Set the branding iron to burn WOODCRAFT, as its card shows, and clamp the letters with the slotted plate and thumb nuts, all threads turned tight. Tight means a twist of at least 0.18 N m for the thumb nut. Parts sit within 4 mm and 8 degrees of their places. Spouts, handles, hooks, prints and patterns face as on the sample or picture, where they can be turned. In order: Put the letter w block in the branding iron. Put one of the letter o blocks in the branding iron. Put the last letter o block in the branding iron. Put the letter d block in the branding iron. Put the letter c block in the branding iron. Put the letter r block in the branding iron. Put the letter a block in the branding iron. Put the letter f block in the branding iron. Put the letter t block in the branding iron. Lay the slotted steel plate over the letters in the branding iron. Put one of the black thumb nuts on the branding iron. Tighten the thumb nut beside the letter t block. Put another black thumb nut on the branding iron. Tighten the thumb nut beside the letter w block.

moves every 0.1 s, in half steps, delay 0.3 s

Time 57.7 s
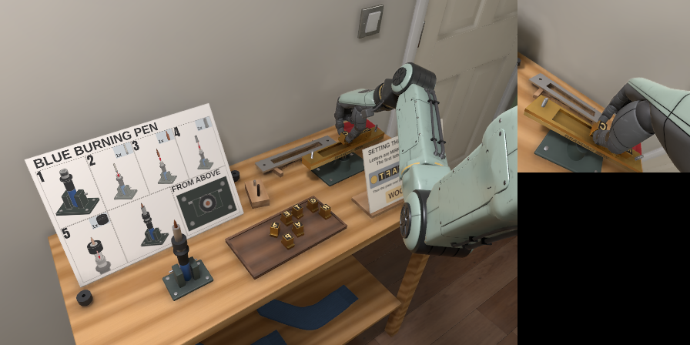C539 R557646469492599513452485587004t520540648i522573650m508554576r486551567e570613355

R501504498
R503504499
R505504498
R503502497498500499500
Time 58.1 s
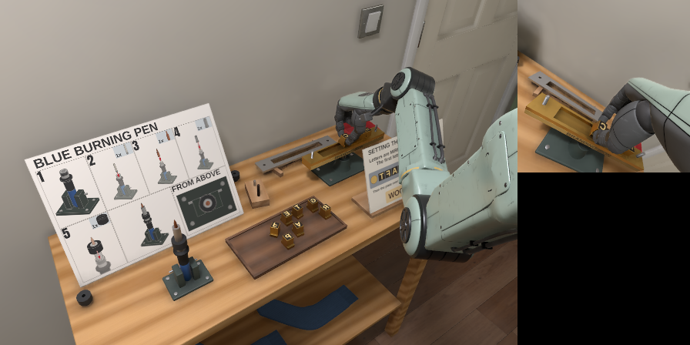C539 R558648469493599514454484587004t520540648i522573650m508554576r486551567e569614353

R503502499494500498500
R500504504490500493500
R501504509484500491500
R499504508488500493500
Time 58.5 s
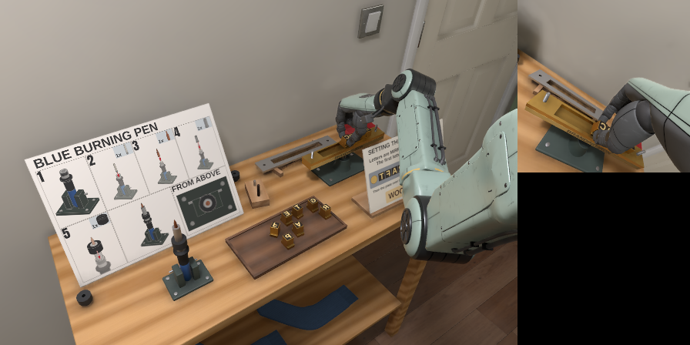C539 R558649468493599513453486587004t520540648i522573650m508554576r486551567e570613354

R498502506493500495500
R499502502
R500502500
hold
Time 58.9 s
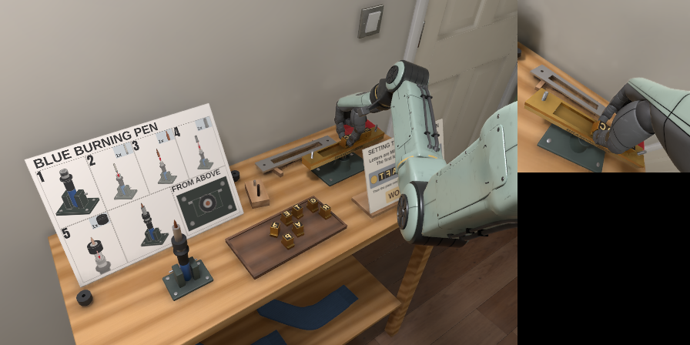C539 R559650469499600504453496588004t520540648i522573650m508554576r486551567e569610359

hold
Rt502507498i501492498
R500502500t499500500i500500501
Rt500499500i500501500
hold
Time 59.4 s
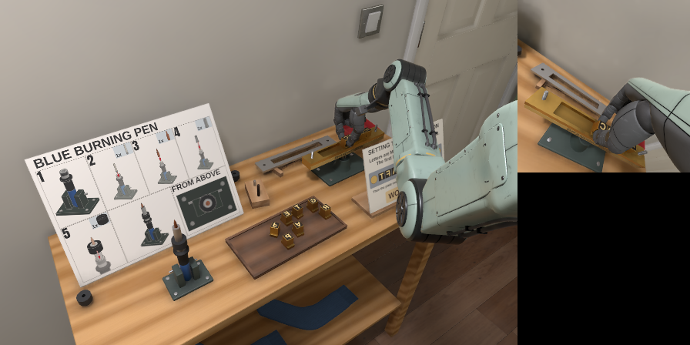C539 R559650470499600504453496588006t520539649i522574651m508554576r486551567e569610359

Rt500499500i500501499
hold
Rt500495500i499505500m500500501r500500501
Rt500493500i498506500m500499506r500498506
Rm500500507r500497508
Ri499501500m500500507r500498508
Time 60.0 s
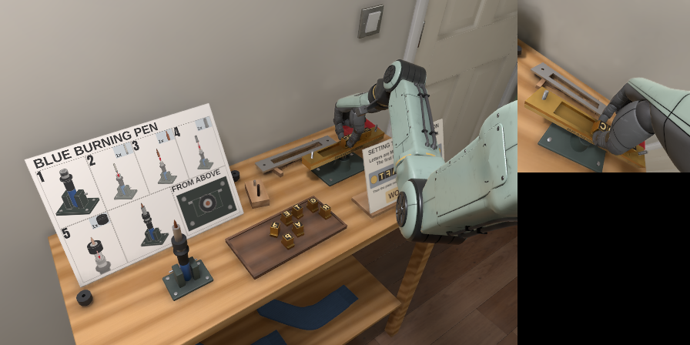C539 R559651470499600504453497588008t520538649i522576650m508554576r486551567e569610359

R498490499m500500503r500499506
R497474497500502500500m500500503
R496462490500510500500m500500503r500500502
R492454477500522500500
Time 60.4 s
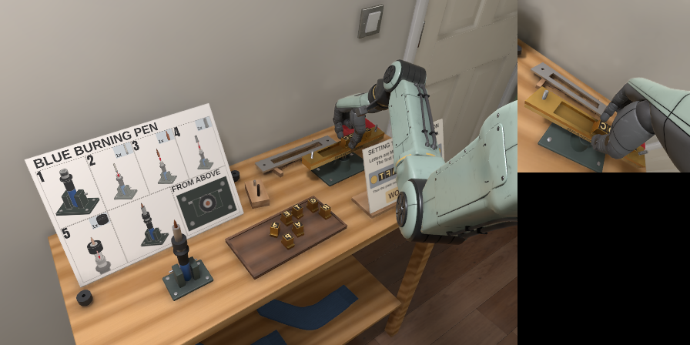C539 R559650469499600504453497588016t520531649i520581650m508553584r486549576e569610359

R486456466497530501500m499500503
R481462457497534501500r500500501
R479468452498536499500m500500502
R477476447498536499500
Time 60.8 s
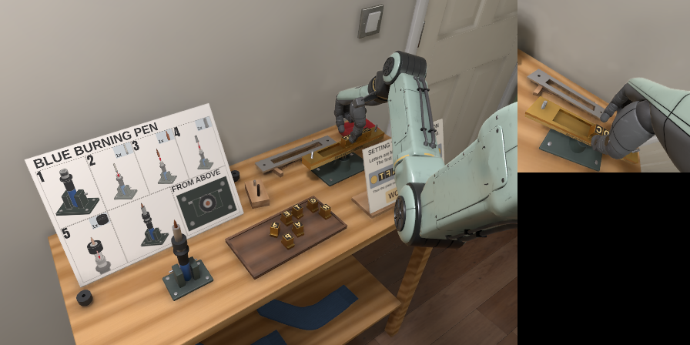C539 R557642466499600504464496593016t520531649i520581650m508553587r486548579e566613355

R475484442498536499500
R476492440498536499500
R475498442498536499500
R475506442497536501500
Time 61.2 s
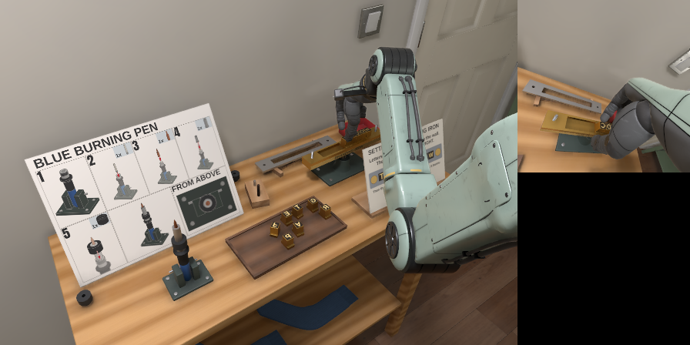C539 R553635455500600503490497599016t520531649i520581650m508553589r486548580e561618345

R475512442497536501500
R475518442498536499500
R476524444496536498500
R477530447496536500500
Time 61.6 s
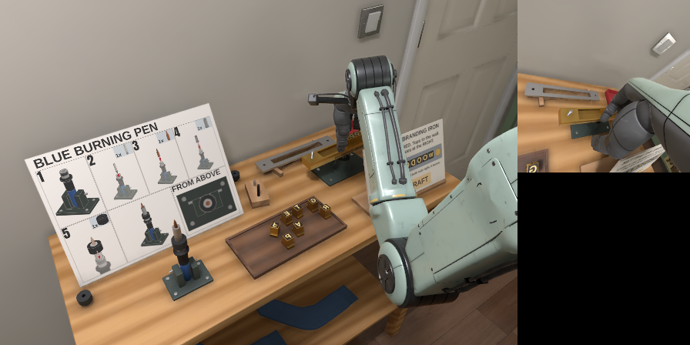C539 R547635442500600503518497598016t520531649i520581650m508553589r486548580e557622335

R479538452497536501500
R481544457498536499500
R485550463498536499500
R486554470497536501500
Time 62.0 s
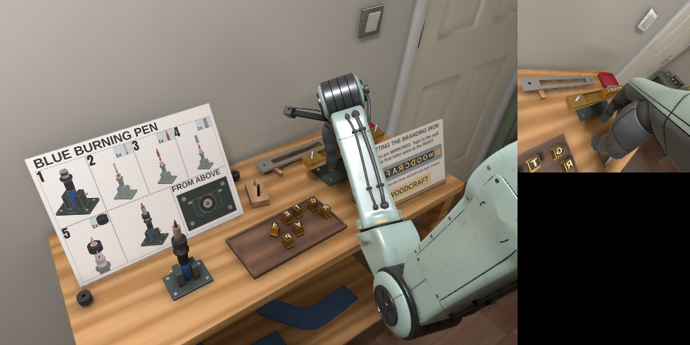C539 R542640429501600502545498589016t520531649i520581650m508553589r486548580e555624326

R490556476497534501500
R495554485499532502500
R497548492500528500500
R497534497500520500500
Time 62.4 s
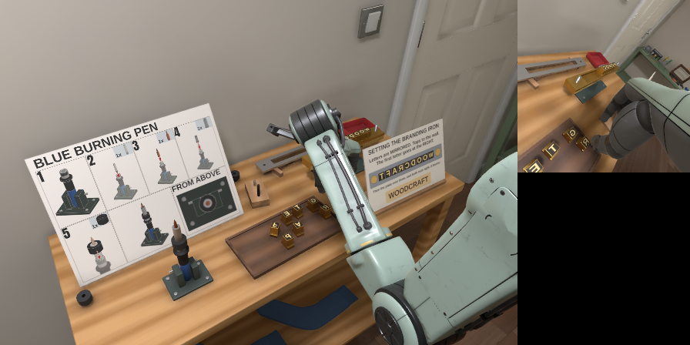C539 R539652422501600501568499573016t520531649i520581650m508553589r486548580e554625323

R498520499500510500500
R500508500497504501500
hold
R502498501500500500500
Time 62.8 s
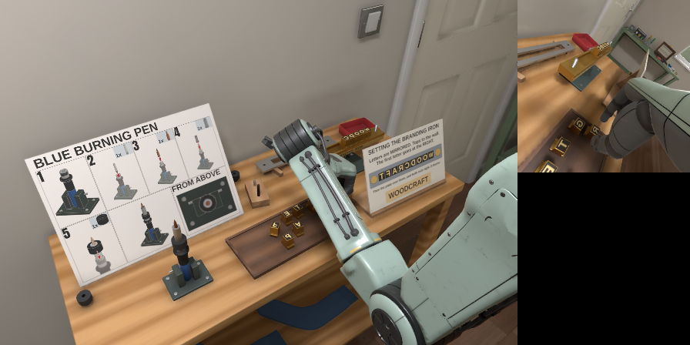C539 R538661420501600501581499559016t520531649i520581650m508553589r486548580e553624323

hold
R502504501
R507514503
R508522506
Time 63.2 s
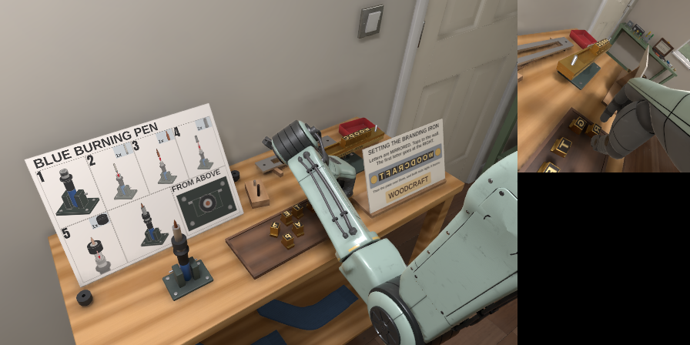C539 R538661420500600500581500558016t520531649i520581650m508553589r486548580e553624324

R505526504
R500522500t500503500i500497500
R500514500t500505500i501495500
R500508500
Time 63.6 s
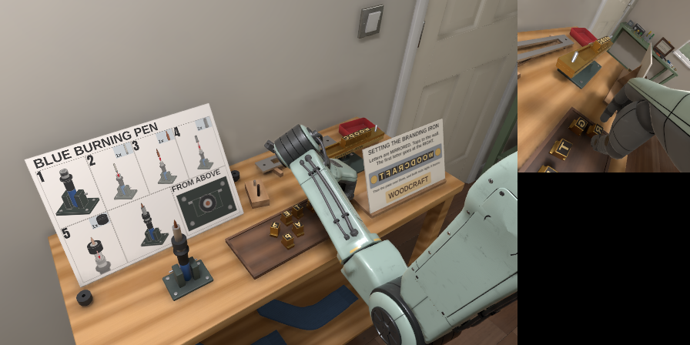C539 R540666421500600500581500559016t520531649i520581650m508553589r486548580e553624323

Rt500504500i501495500
R498500499t500504500i500495500
R498500499t500504500i500495500
Rt499500500i500499500
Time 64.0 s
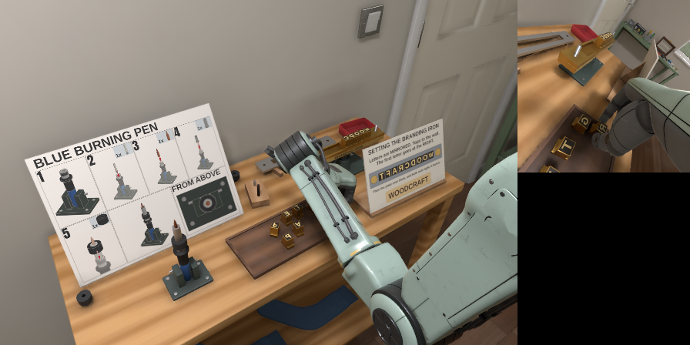C539 R540668421500600500581500558009t520536649i521575650m508553589r486548580e554625323

Rt500505498i501494498m500500499r500500499
R502498496t501511496i502489496m500499496r500500496
R506494492t502515495i502486495
R507492488m500500496r500500496
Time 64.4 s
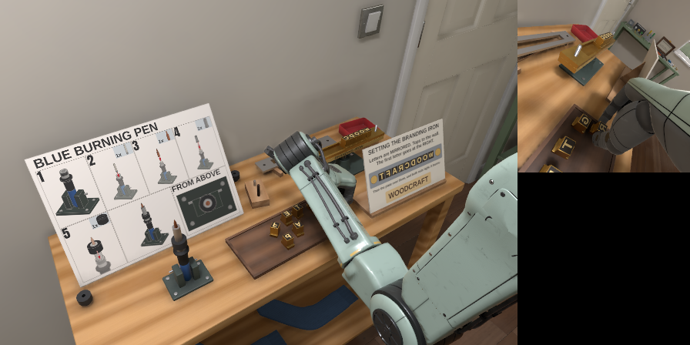C539 R539668421500600500581500558006t519537649i521573650m508553589r486548580e554625323

R508496486m500500496r500500497
R507496490m500500496r500500497
R504498495m500500496r500501497
R500502500
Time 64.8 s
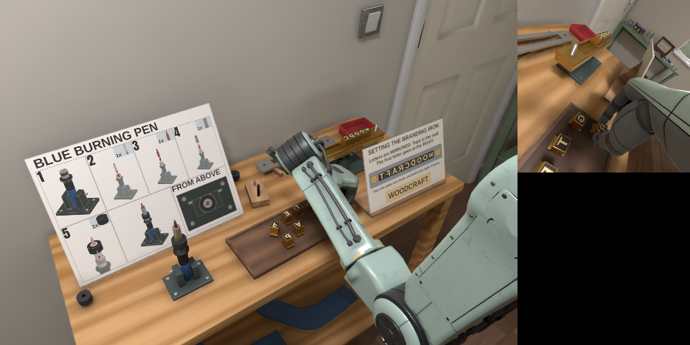C539 R541667418500600500581500559004t520539648i521572650m508553584r486548575e555625321

R500508500m500500496r500501497
R500508500t501507498i501493498m500500499r500500499
Rt500499500i500499500m500500502r500499501
Ri500501500r500499502
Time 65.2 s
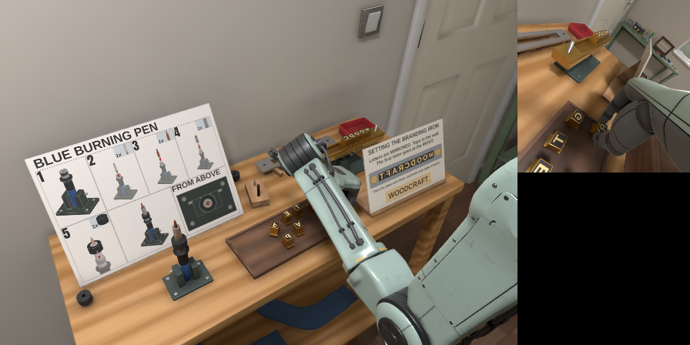C539 R541668418500600500581500558004t520539648i521572650m508553579r486550571e555625320

hold
Rt500500499i500501500
Rt500499500i500501500
Rt500495500i499505500
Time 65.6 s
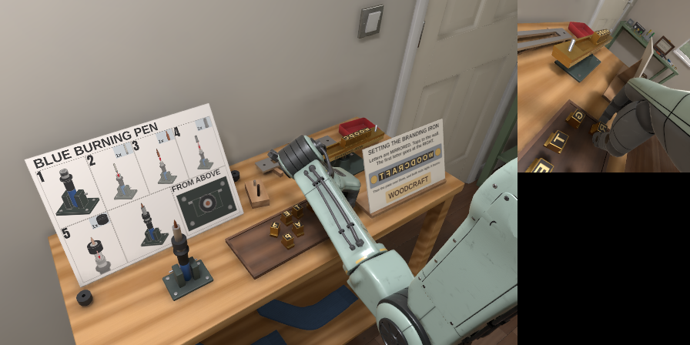C539 R541668418500600500581500558007t519537648i521573650m508553581r486549572e555625320

Rt500494501i499507500m500500503r500500504
Rt500496501m500501504r500500505
Rm499501504r500500505
R500492500r500500503
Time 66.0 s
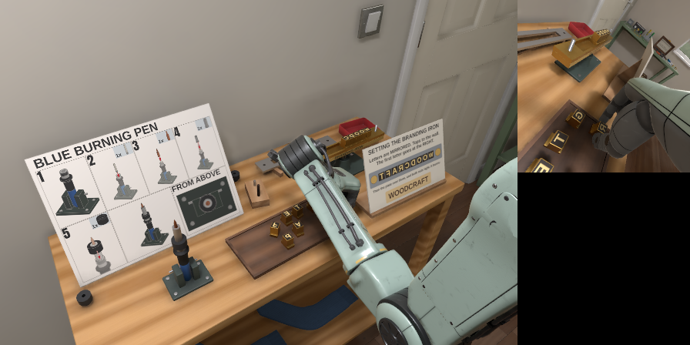C539 R541668418500600500581500558013t519533648i521578650m508553582r486549573e555625320

R500478500m500500503r500500502
R501472498
R504472495m500500502r500500501
R505480493500488500500m500500502
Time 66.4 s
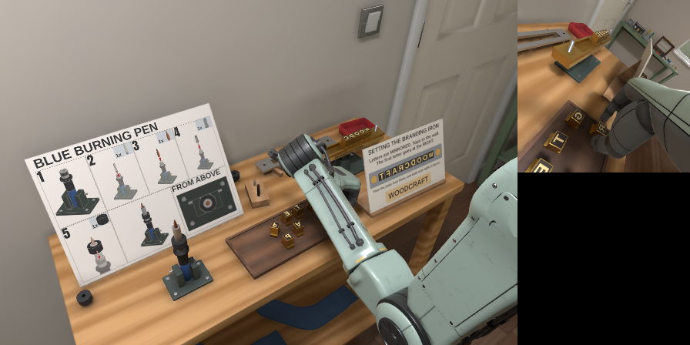C539 R541666418500600500581500558017t519531649i520581650m508553586r486548579e555625320

R503490497500466500500m500499502
R500498500500446500500
R500500500500436500500
R501500498500432500500
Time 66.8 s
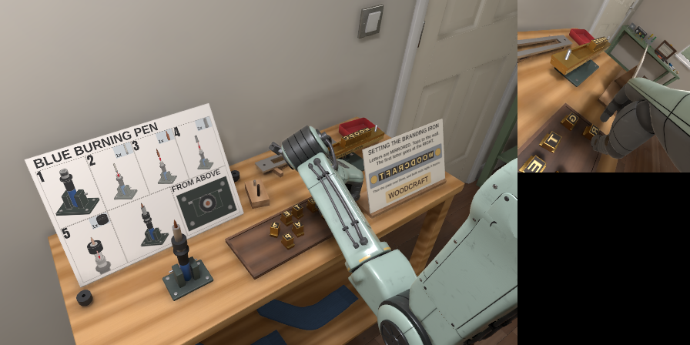C539 R542661417500600500573500568017t519531649i520581650m508553589r486548580e557626317

R501500498502434501500
R500500500502436501500
R500500500502438501500
R500500500502442501500
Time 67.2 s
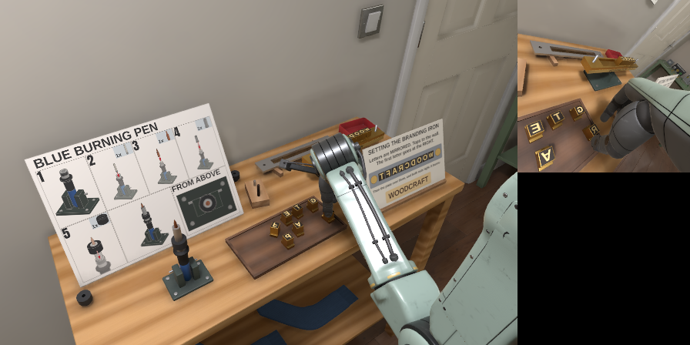C539 R542661417501600500532500595016t519531649i520581650m508552590r486548580e561627308

R500500500499444502500
R500500500499442502500
R502502501500442500500
R502502501500444500500
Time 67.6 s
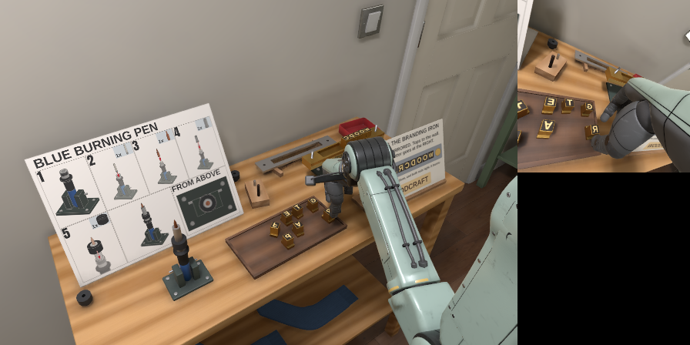C539 R542661417500600500486500599016t519531649i520581650m508552590r486548580e562627306

R500500500500448500500
R500498500500466500500
hold
R500500500500498500500
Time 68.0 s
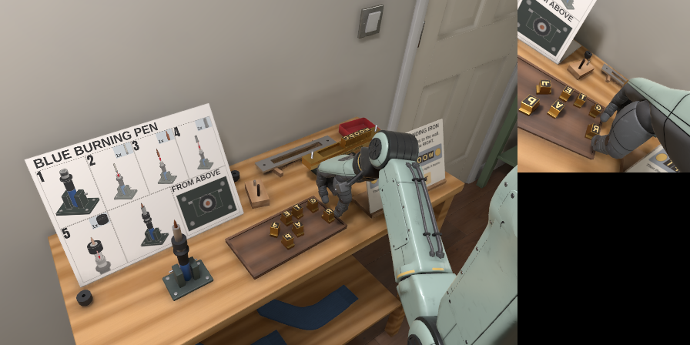C539 R542662417500600500446500584016t519531649i520581650m508552590r486548580e563627311

hold
hold
R497508503499500502500
R493518506499496502500
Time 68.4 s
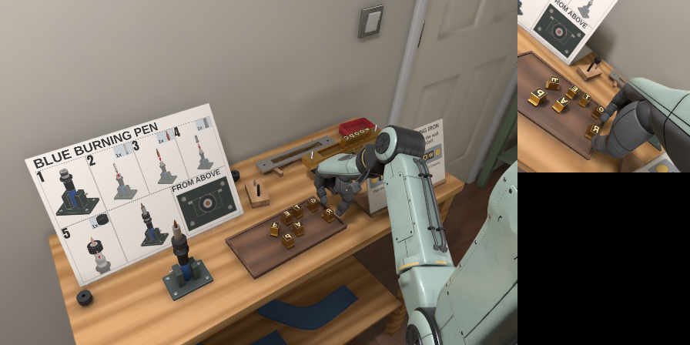C539 R542661417500600501441500581016t519531649i520581650m508552590r486548580e563626312

R494524504
R497526501t500502500i500499500
R498522499t500505500i500496500
R501514498t500506500i500495500
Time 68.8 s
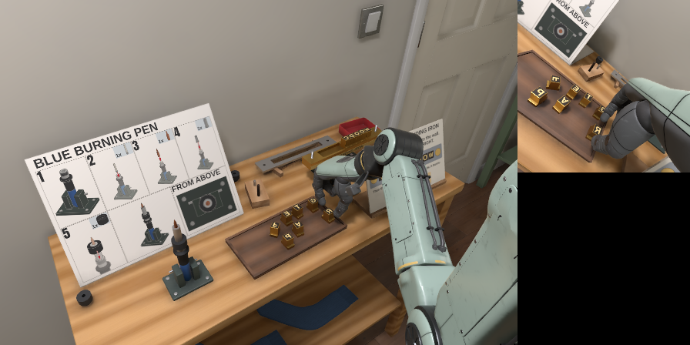C539 R541665418499600500440500580016t519531649i520581650m508552590r486548580e563626313

R500506500t500505500i500495500
R500502500t500505500i500495500
Rt500505500i501495500
R501500498t500505500i500497500
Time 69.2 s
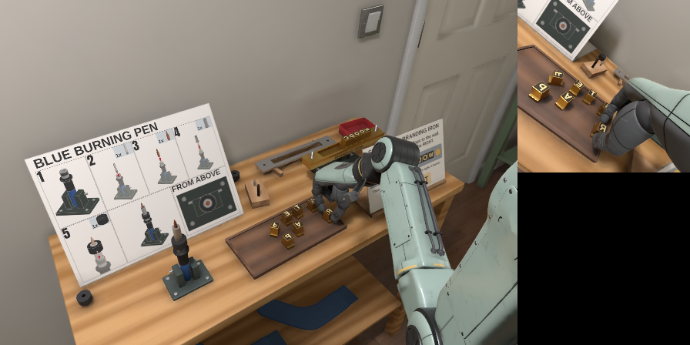C539 R541668418499600500440499580008t519537649i521576650m508552590r486548580e563626312

Rt501505498i501495498m500500499
Rt502510496i502489496m500500496r500500497
R502484501t502515495i503484495r500500496
R501462503m500500496
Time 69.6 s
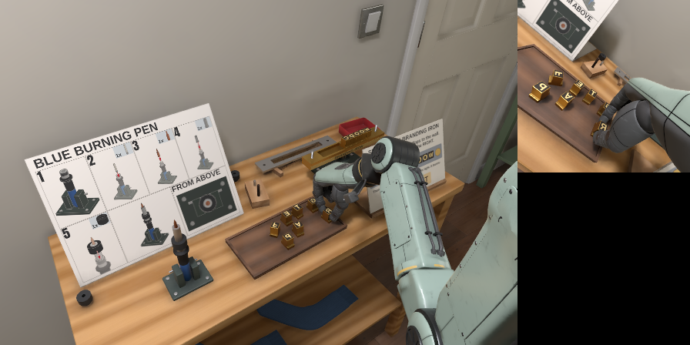C539 R541668417499600500440499580004t519540649i521574651m508552590r486548580e563626312

R501436507502502501500m500500496r500500497
R504414510504504502500m500500496r500500497
R508404523503506503500m500500496r500500497
R510404537503506503500m500500496r500501497
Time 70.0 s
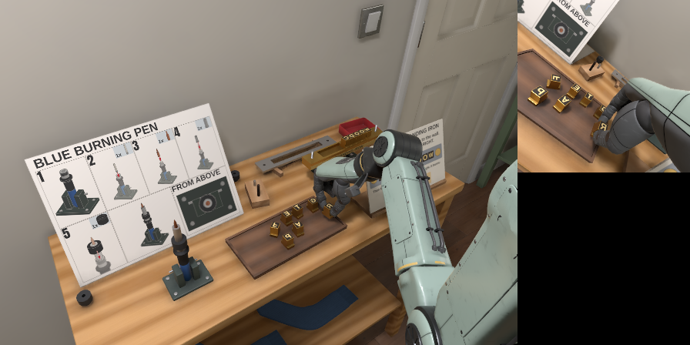C539 R541660418499600501440499580003t519540648i522573650m508552584r486549575e563626313

R515414556503506503500m500500496r500501497
R521430574505504504500
R525454589505504504500m500501497r500501497
R527476596505506504500
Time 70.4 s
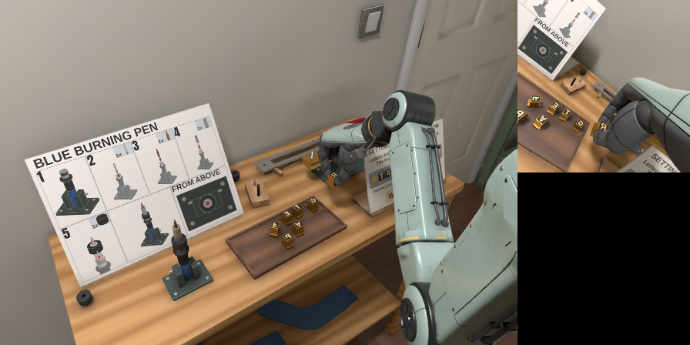C539 R543640426497600504444495583003t519540648i522573650m508553579r486549571e564624326

R528500599506506502500
R528520599506506502500m500501499r500502499
R522538592507506503500
R518550579507506503500
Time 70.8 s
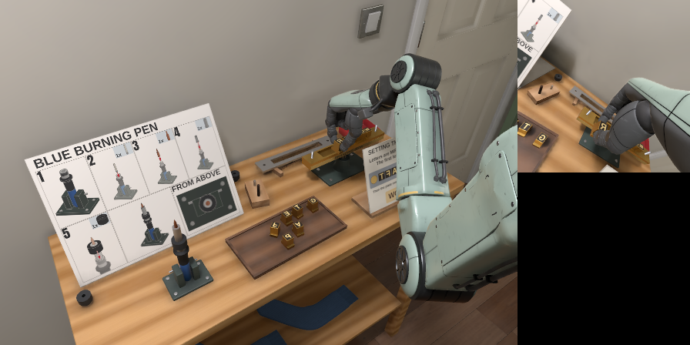C539 R549634447494600507447491584004t519540648i522573650m508554576r486550568e566619344

R512548555506506502500
R506540531506504501500
R502524512
R499510502
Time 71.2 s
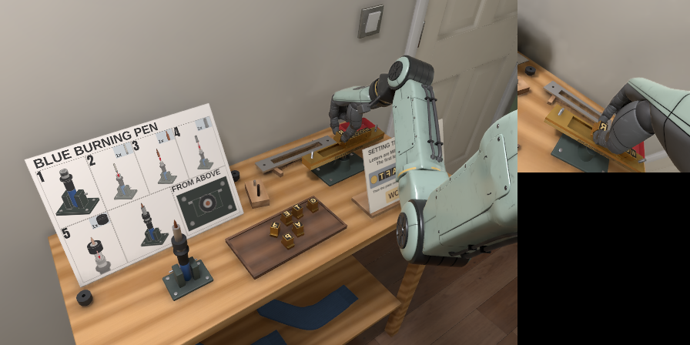C539 R553643465492599510451487586004t519540648i522573650m508554575r486552568e568614353

hold
hold
R501506498500504500500
R502510496
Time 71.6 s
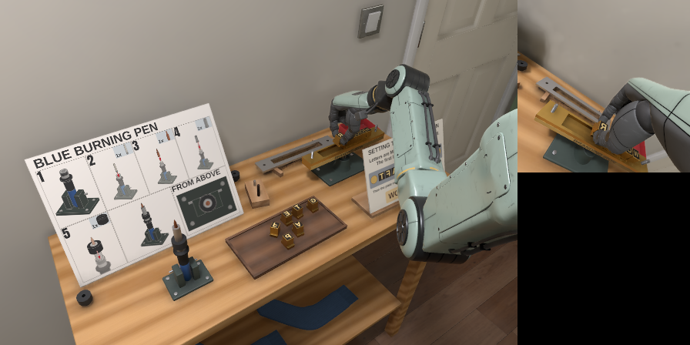C539 R553646467492599512452485586004t519540648i522573650m508554575r486552568e568614353

R502508496500502500500t503514495
R501506498
R503504497
R504502495
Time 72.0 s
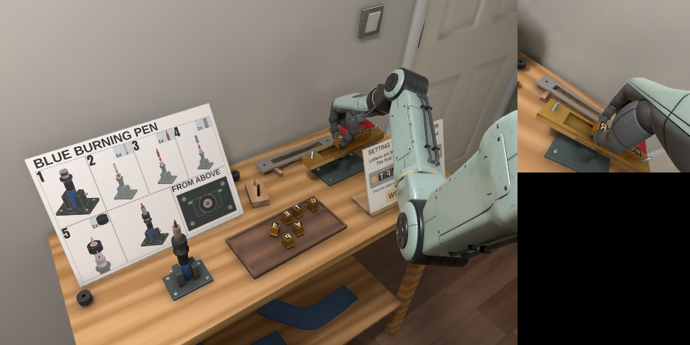C539 R554648466493599512453486587004t519540648i522573650m508554575r486552568e568615352

R503502497499500497500
R502504501493500495500
R500504504488500493500
R501504509484500491500
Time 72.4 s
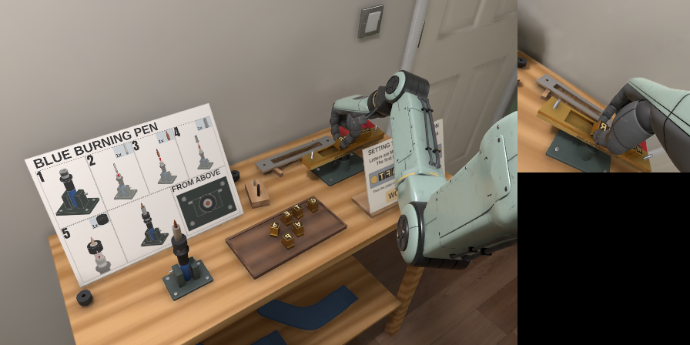C539 R554649466493599512453486587004t520540648i522573650m508554575r486552568e568615351

R501504507488500493500
R500502504
R499502502499502497500
R500502500
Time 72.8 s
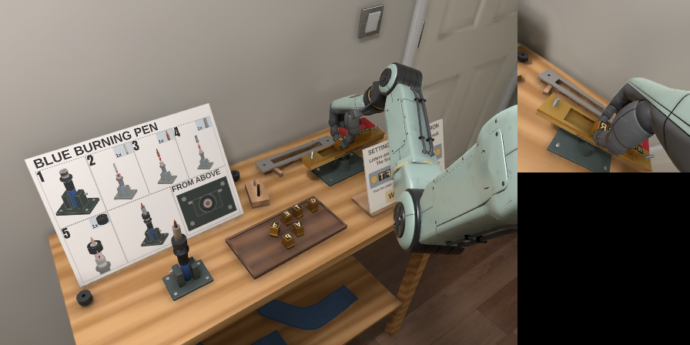C539 R554650467498600503453497588004t520540648i522573650m508554575r486552568e567612357

R500502500500500500500
hold
hold
Rt501507498i500493498
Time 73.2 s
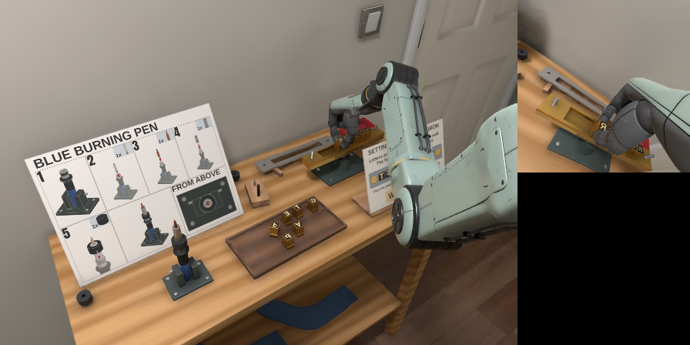C539 R554650467499600503453497588004t520540648i522573650m508554575r486552568e567612357

Rt500501500i500499500
Rt500499500i500501500
hold
Rt500499500i500501500
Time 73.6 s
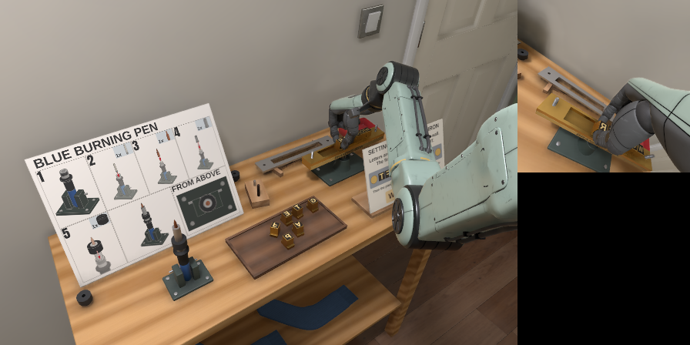C539 R554650467499600503453497588005t520539648i521573650m508554575r486552568e567612357

Ri500501500
Rt500495500i499505500m500500501r500500501
Rt500493500i499506500m500500502r500498505
R500500500t500495500m500498509r500499506
Rm500498509r500499506
Rm500498506r500499506
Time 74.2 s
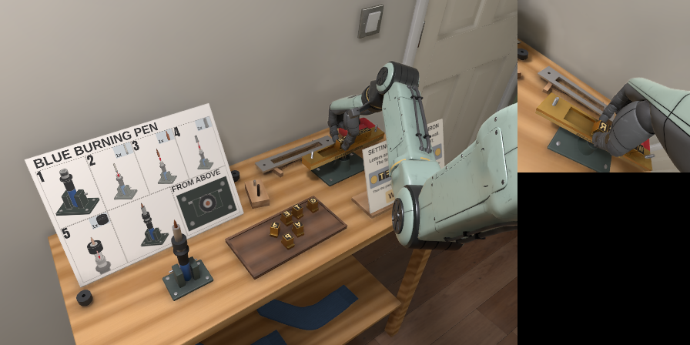C539 R554651467499600503453497588014t520534648i521579650m508554576r486551569e567612357

Rm500499504r500498505
R499490497m500500503r500498504
R496476494500502500500
R491468485500510500500m499501502
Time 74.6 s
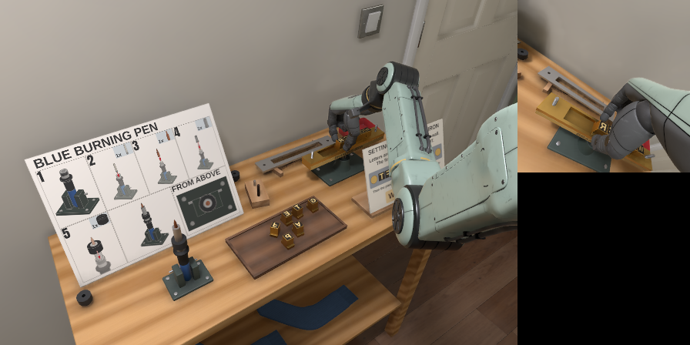C539 R554651467499600503453497588015t520532648i521581650m508551586r486549578e567612357

R484468471498522499500m499501502
R478476460498532499500t500499500i500498499
R473488452500536500500t500504500i500494499r500500499
R472498449500536500500t500501500i500498500r501500500
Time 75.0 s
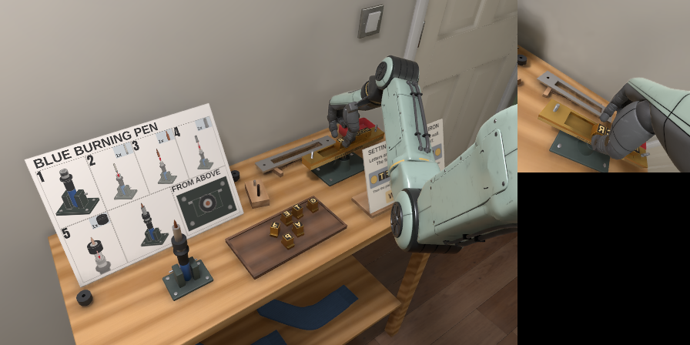C539 R552645463500600502461498592016t520531648i521581650m508552589r486548580e565613354

R472504449498536499500t500502500i500499500
R471508451498536499500t499500500i499502500r500500501
R471512451497536501500
R471514451497536501500
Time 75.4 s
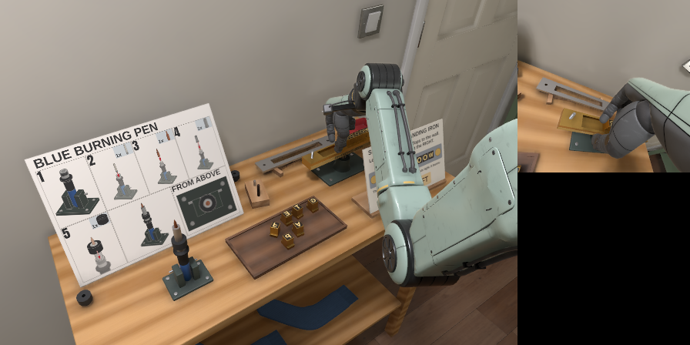C539 R546643452500600502488498599013t520533648i521578650m508553589r487548579e560619342

R473516452498534499500
R473516452498534499500
R473516452500536500500
R472518453500536500500
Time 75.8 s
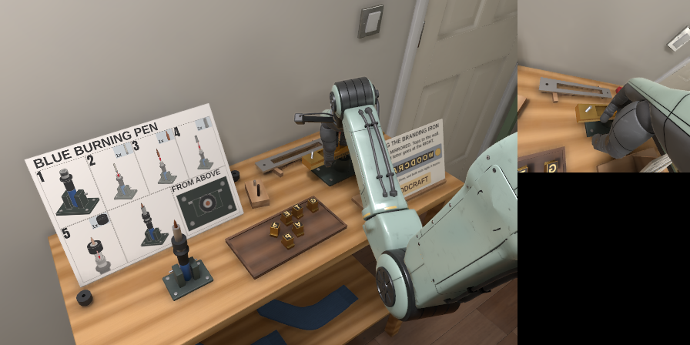C539 R540646441500600502516498599013t519533648i520579650m508553589r487548580e556622332

R472520453497536501500
R472520453497536501500
R472520453498536499500
R473522452498536499500
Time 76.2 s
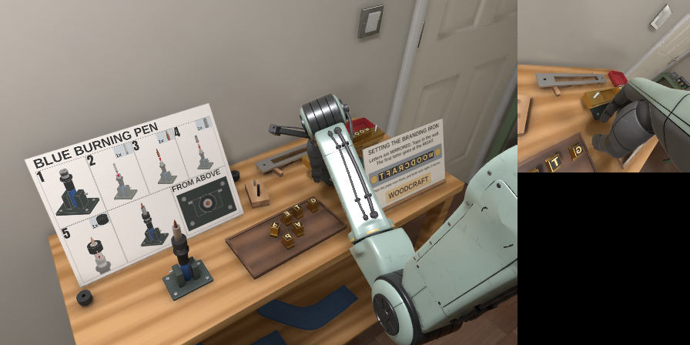C539 R534650430500600502543498590013t519533648i520579650m508553589r487548580e554624326

R475524452497536501500
R474524454497534501500
R472522453497536501500
R473522456497536501500
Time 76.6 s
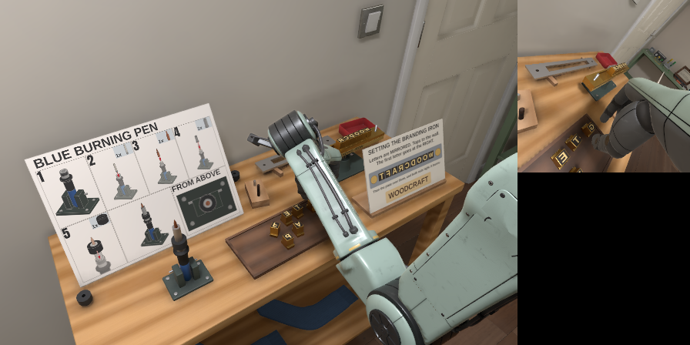C539 R528655420501600501567499575013t519533648i520579650m508553589r487548580e552624323

R476522459497532501500
R480520465497526501500
R487514475498518499500
R491506485498512499500
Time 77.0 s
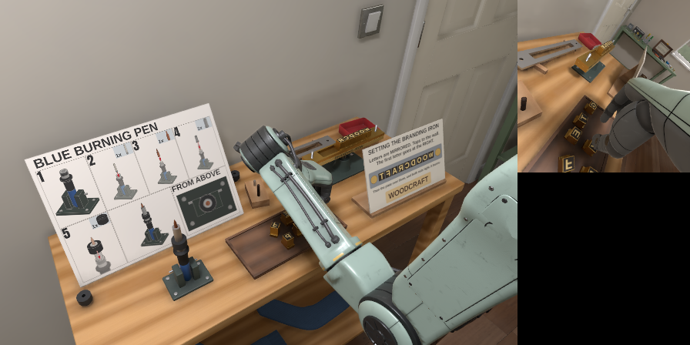C539 R522660410500600501584499554013t519533648i520579650m508553589r487548580e549624322

hold
hold
hold
R505510504
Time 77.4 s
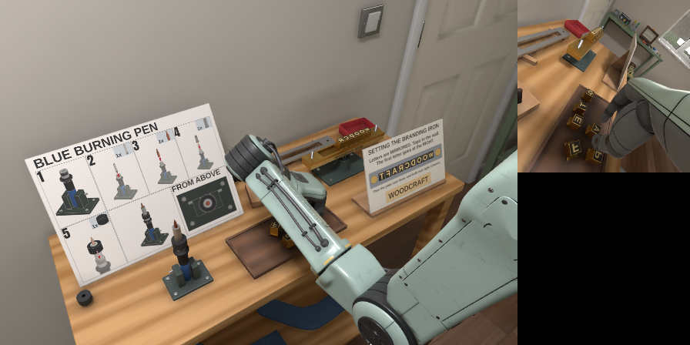C539 R520661406501600500589499546013t519533648i520579650m508553589r487548580e547624323

R508520508
R507526505
R502526501t500501500i500499500
R500520500t500504500i500496500
